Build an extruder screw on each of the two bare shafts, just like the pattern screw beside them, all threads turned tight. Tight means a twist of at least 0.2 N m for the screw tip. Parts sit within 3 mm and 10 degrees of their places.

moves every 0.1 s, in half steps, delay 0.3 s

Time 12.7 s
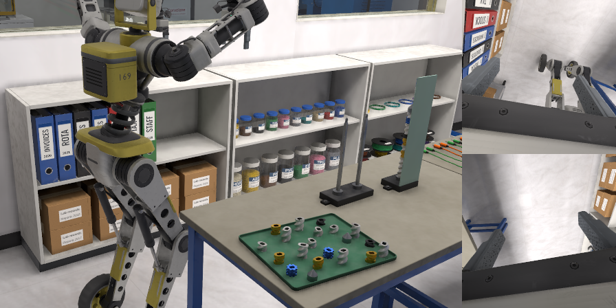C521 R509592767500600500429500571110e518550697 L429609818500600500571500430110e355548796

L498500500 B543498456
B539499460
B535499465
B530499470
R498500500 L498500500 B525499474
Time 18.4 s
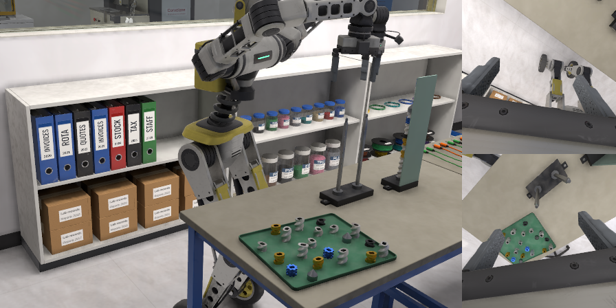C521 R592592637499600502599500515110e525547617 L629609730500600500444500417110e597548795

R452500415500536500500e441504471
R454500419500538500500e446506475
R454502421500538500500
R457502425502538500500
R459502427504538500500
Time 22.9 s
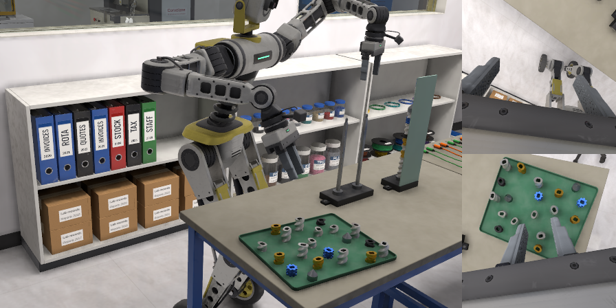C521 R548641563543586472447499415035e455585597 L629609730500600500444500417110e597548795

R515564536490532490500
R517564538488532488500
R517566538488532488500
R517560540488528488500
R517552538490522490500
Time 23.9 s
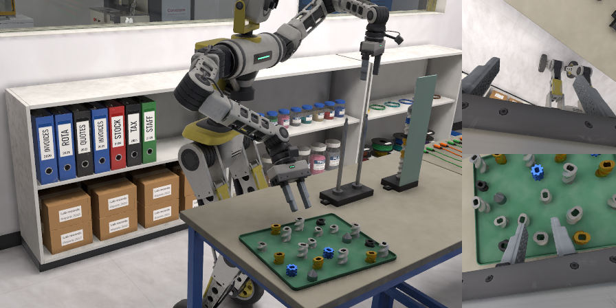C521 R555671582533574441413500451035e480593590 L629609730500600500444500417110e597548795

hold
R500502500
R500522500
R500544500
R500552500e524514500
R500546500e526516502
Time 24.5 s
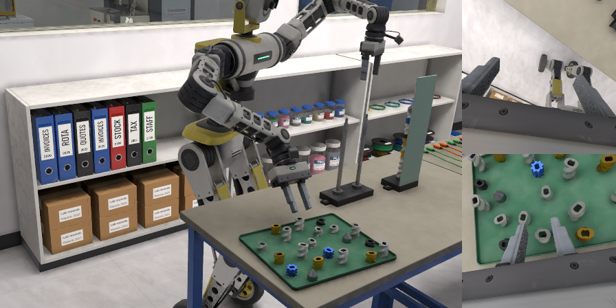C521 R555672582533574441412500452035e480594590 L629609730500600500444500417110e597548795

R500532500
R498522500
R500510500
hold
hold
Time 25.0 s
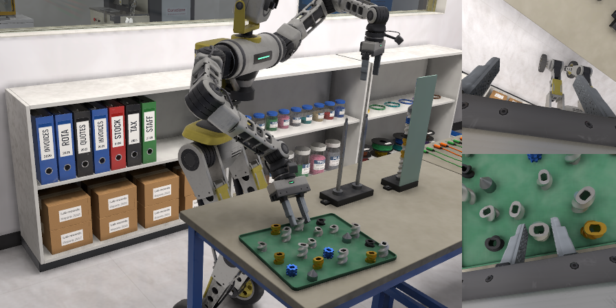C521 R555684582533574441412500452035e486599591 L629609730500600500444500417110e597548795

R500500500502500502465
hold
R500500500500500500500
hold
hold
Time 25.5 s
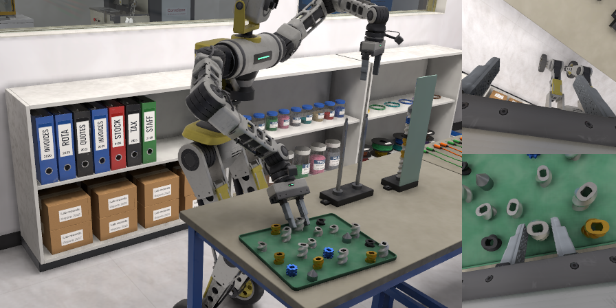C521 R555684582532575442413500452035e486599591 L629609730500600500444500417110e597548795

hold
R500500500
hold
R500496500
R500486500
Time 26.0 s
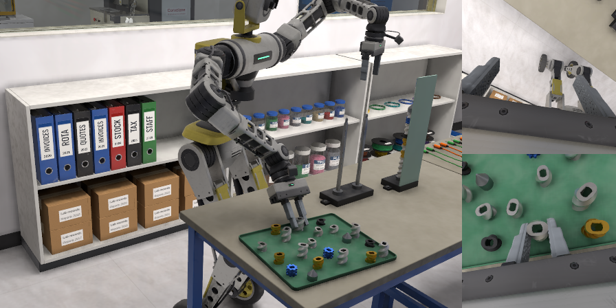C521 R555684582532574441413500452025e486599591 L629609730500600500444500417110e597548795

R500470500
R500450500
R502430502
R506412508e476462498
R512400516496500498500e486460498
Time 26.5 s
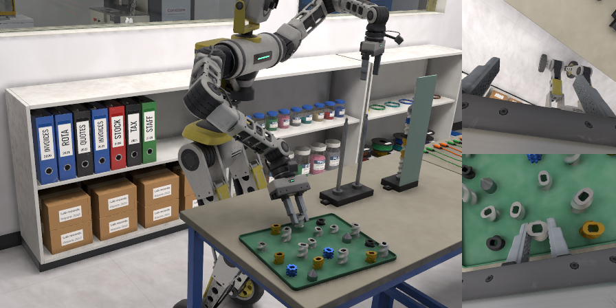C521 R555678582532574442413500452025e483596590 L629609730500600500444500417110e597548795

R519398528492500496500e502466502
R523400536488500494500e514474500
R529402541486500492500e530472499
R533408545486500492500e544468499
R537412551488498494500
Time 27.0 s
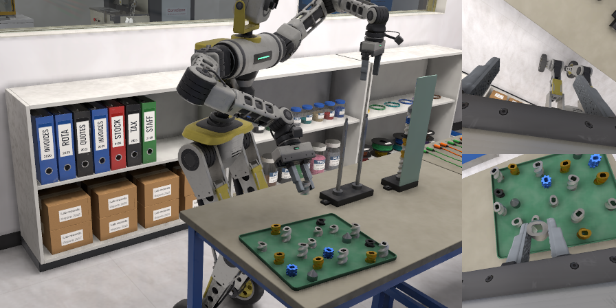C521 R559652588535570438413500451025e481587590 L629609730500600500444500417110e597548795

R539416557490494494500
R541422563494492496500
R545426567498490498500e566458517
R547434571502490502500e570454523
R549440577504490504500e571454527
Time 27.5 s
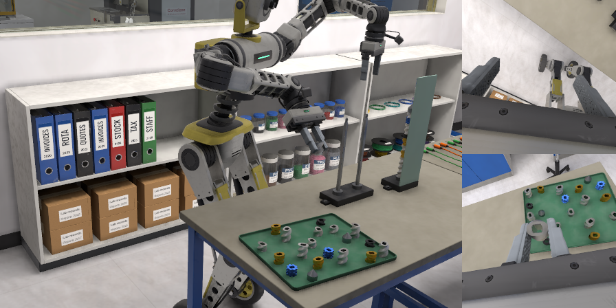C521 R567631601540562433414500449025e491580591 L629609730500600500444500417110e597548795

R554450581508488506500
R556458585510488508500
R556470587512490508500
R556482589512490508500
R552498581510492508500e569488547
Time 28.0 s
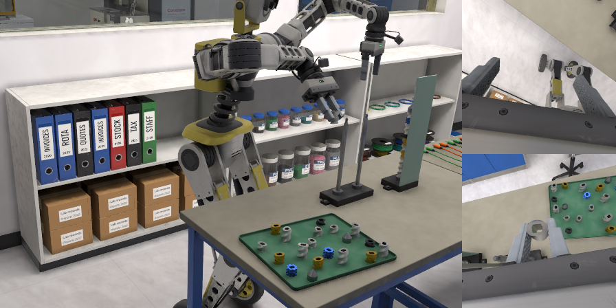C521 R581615621544566440420499440025e510569597 L629609730500600500444500417110e597548795

R543508567508494506500
R531510547504496502500
R521510530502496500500
R510504514
hold
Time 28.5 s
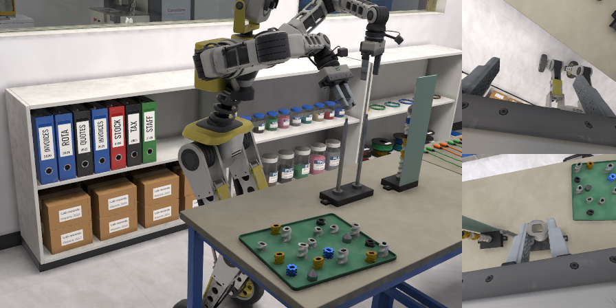C521 R595613643543574449424499435025e532566611 L629609730500600500444500417110e597548795

hold
R500500500
R506500502
R538502511
R570504519
R570506519
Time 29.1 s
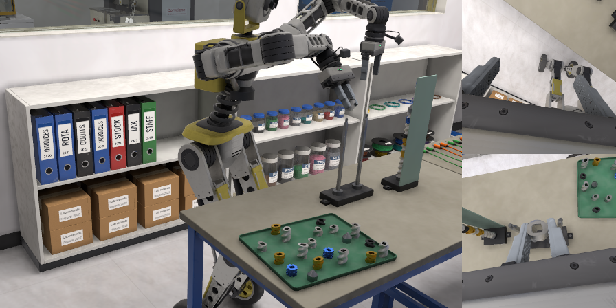C521 R596614645544574450425500434025e533566612 L629609730500600500444500417110e597548795

R550508513
R524510508500500498500
R508514502
R500518500
R498522500
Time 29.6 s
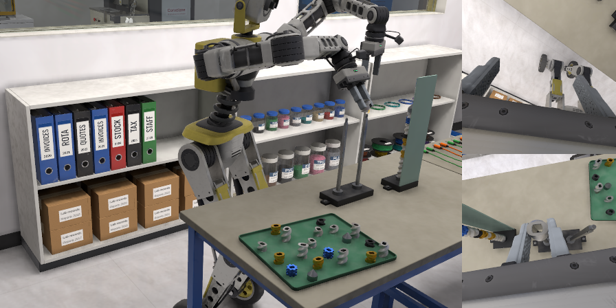C521 R610615649544575450425500434025e541568620 L629609730500600500444500417110e597548795

R500526500
R500534500
R500548500
R500560500
R500574500
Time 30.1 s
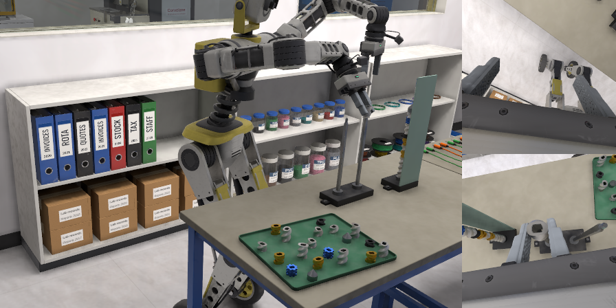C521 R611621649544574450425500434025e543572620 L629609730500600500444500417110e597548795

R500586500e512540506
R500592500e512542508
R500590500
R500590500
R500592500
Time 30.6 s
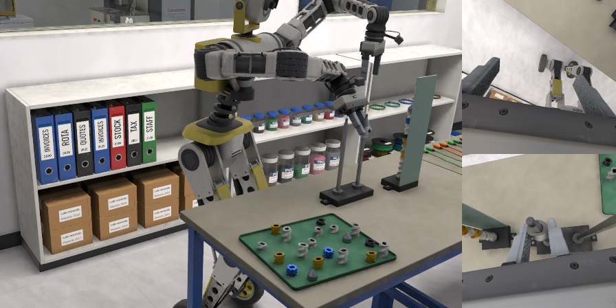C521 R611641649544574449425500434025e545582621 L629609730500600500444500417110e597548795

R500592500
R500588500
R498574500
R498556500
R500534500e504516510
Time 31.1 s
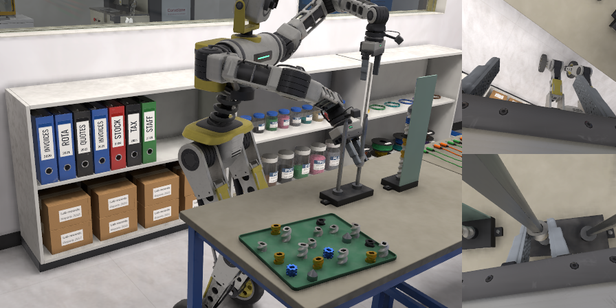C521 R611666649544574449425500434025e547597624 L629609730500600500444500417110e597548795

R500520500
hold
hold
hold
R500500500500500500511
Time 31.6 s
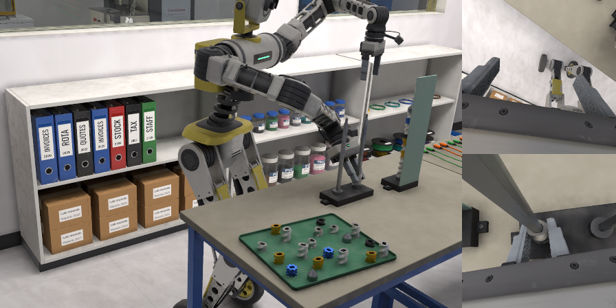C521 R611677649544574449425500434025e548602626 L629609730500600500444500417110e597548795

hold
hold
hold
R494494506
R482484518
R467472527
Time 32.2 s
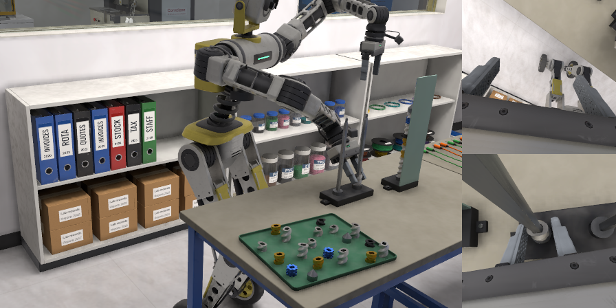C521 R611677649544574450425500434036e548602626 L629609730500600500444500417110e597548795

R447466527
R430460517
R420450504
R418440486504502504500e469458455
R425434471510502510500e455446441
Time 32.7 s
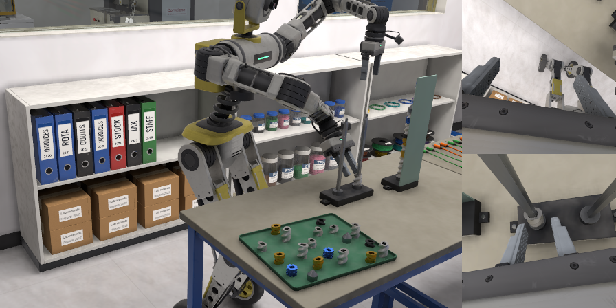C521 R603672654544574450425500434036e548599625 L629609730500600500444500417110e597548795

R435434459516500516500
R445438445520500520500
R457442431522500520500
R468452419520500520500
R482466410518500518500
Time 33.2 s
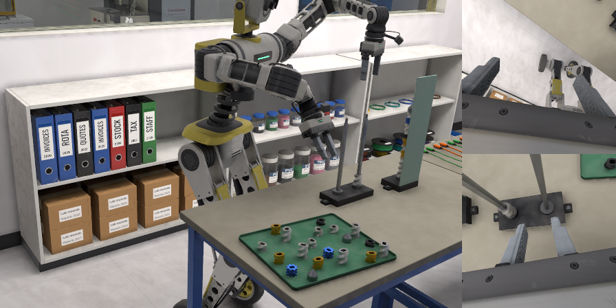C521 R582654648538582457425500434036e532585606 L629609730500600500444500417110e597548795

R496482404518500516500e415486466
R506494400514498514500
R514506398510498510500
R520516400506498506500
R526522399502498502500
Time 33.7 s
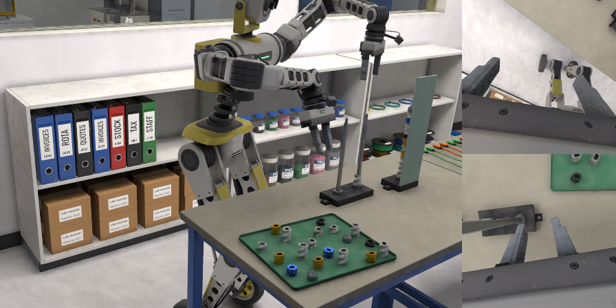C521 R576645625524593473425500434036e507580594 L629608730500600500444500417110e597548795

R530528401496498496500
R534532403490498492500
R536538405486496488500
R540540407484496484500e510518502
R544542409482498482500
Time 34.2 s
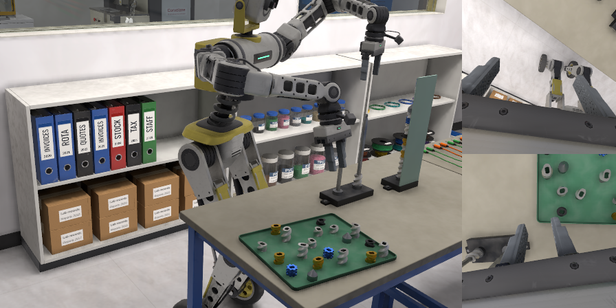C521 R583650598523594476426500433036e502585592 L629609730500600500444500417110e597548795

R548542411478498480500
R548544413476496478500
R550542413478496478500
R550538421482498480500
R547532435486498486500
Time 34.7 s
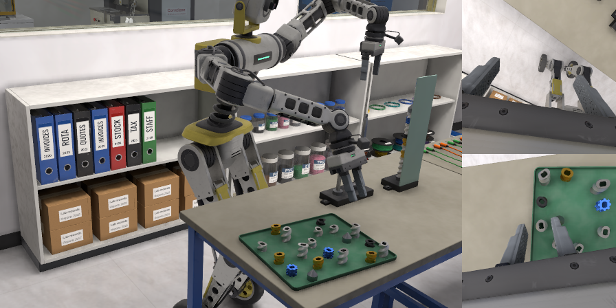C521 R594661572536585462428500431036e507593593 L629609730500600500444500417110e597548795

R537524451492498492500
R527516465
R518508482
R510504494
R504500500
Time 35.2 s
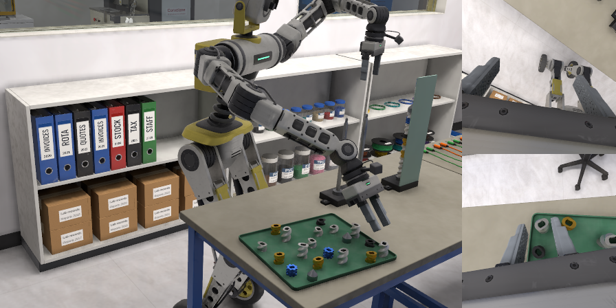C521 R605670554547575453429500430036e516601598 L629609730500600500444500417110e597548795

hold
hold
R500522500
R502542500
R502552502
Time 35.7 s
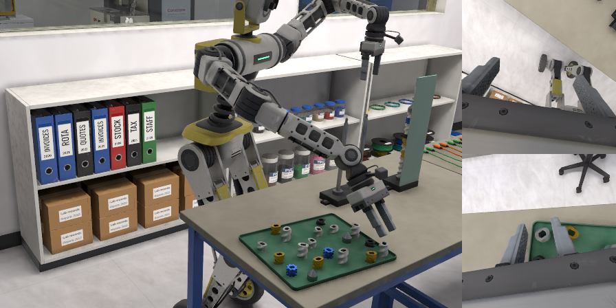C521 R607671552547575453429500429036e517602599 L629609730500600500444500417110e597548795

R502546502
R500536500
R500522500
hold
hold
